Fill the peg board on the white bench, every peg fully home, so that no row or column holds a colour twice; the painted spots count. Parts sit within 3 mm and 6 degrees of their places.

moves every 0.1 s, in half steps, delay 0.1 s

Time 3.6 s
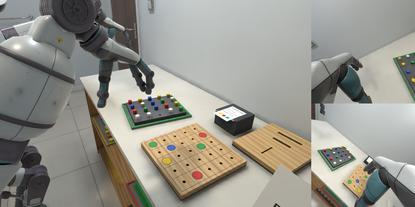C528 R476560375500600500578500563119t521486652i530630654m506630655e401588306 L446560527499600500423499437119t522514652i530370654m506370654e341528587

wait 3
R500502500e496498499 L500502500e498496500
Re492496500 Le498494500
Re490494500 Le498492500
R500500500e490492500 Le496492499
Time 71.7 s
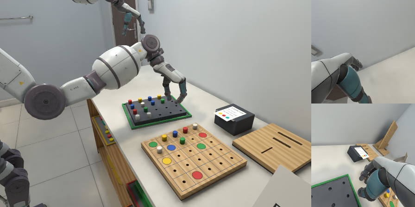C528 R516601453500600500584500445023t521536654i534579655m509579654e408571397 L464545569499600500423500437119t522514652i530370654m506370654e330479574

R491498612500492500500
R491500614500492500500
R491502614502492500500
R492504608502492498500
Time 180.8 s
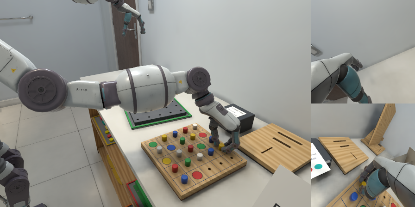C528 R554618386500600501577500436010t521543653i534572654m509574654e422556374 L464545569500600500423500437119t522514652i530370654m506370654e330479574

Rt500507498i499498499m500495498
Rt500502500i500499500m500498500
Rt500499500i500501500m500501500
hold
Ri500501500m500501500
Rt500499500i500501500m500501500
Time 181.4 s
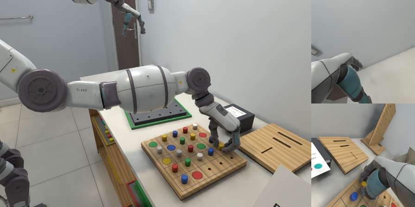C528 R554618386500600500577501436013t521541653i534573654m509576654e422556374 L464545568500600500423500437119t522514652i530370654m506370654e330479574

Rt500497500i500503500m500503500
Rt500496500i500504500m500505500
Rm500504500
Ri500503500m500501500
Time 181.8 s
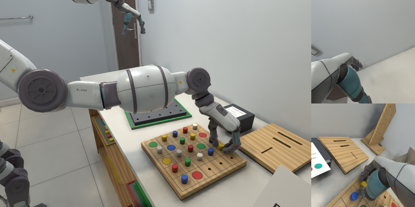C528 R554618386500600501577501436021t520538653i534577654m509580654e422556374 L464545569500600500423500437119t522514652i530370654m506370654e330479574

R500498500t501499500m500499500
R500486500
R500470500
R497450505
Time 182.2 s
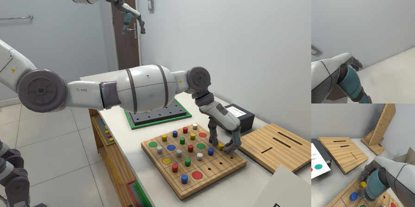C528 R554615387500600501577500436022t521537653i534579654m509579654e422556373 L464545569500600500423500437119t522514652i530370654m506370654e330479574

R490440510
R475436530500498500500
R459444549500496500500
R443462571500494500500
